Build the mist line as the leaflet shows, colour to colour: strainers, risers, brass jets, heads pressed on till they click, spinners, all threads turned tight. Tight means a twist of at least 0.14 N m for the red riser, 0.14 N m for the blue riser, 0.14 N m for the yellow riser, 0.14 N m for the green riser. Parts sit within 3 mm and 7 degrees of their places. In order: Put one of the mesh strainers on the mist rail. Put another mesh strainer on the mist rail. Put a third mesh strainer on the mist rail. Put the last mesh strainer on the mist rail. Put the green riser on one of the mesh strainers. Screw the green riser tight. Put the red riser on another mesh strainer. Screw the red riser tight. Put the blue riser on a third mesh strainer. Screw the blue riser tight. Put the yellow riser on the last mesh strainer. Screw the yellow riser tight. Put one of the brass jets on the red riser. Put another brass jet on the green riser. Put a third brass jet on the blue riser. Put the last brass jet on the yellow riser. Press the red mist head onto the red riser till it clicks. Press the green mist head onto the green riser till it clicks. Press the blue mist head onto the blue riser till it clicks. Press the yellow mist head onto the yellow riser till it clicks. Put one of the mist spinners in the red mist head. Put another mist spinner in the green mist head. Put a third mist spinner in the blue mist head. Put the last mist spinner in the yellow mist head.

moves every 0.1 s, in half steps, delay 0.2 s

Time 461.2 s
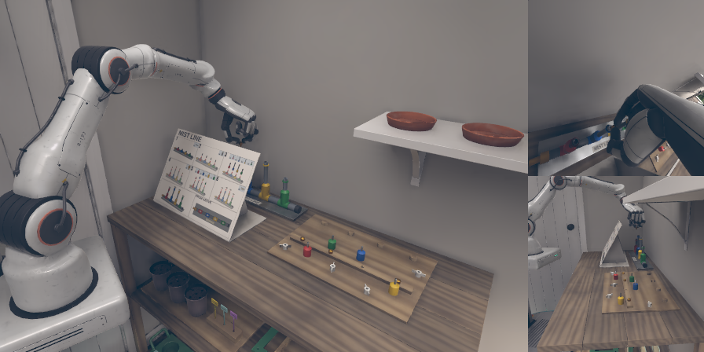C524 R480608549501600500599499511000t524552654i526580657m509563591r486560582l469558574e409529444

R486550509
R498528498
hold
R501498496
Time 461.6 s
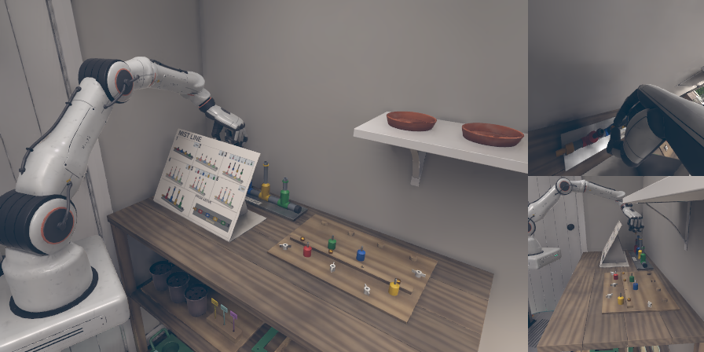C524 R471620556501600499600499508000t524552654i526580657m509563591r486560582l469558574e407536451

Rt501502499i500498499m500500501l500500501
Rm500500503r500500502l501499502
Rm500500504r500499503l501499503
hold
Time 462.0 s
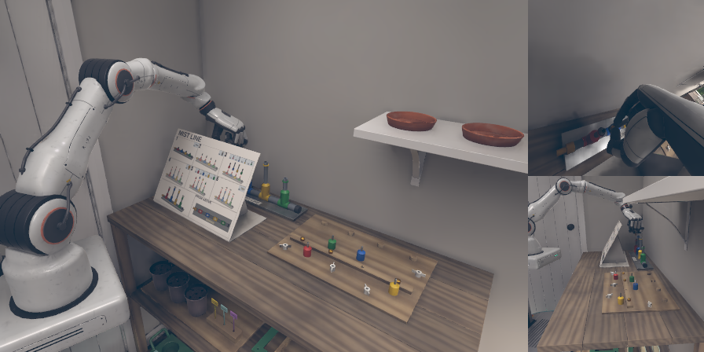C524 R471621556500600499600500508000t524552654i526580657m509563591r486560582l469558574e408536451

Rm500500502r500500502
hold
hold
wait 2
R501496494
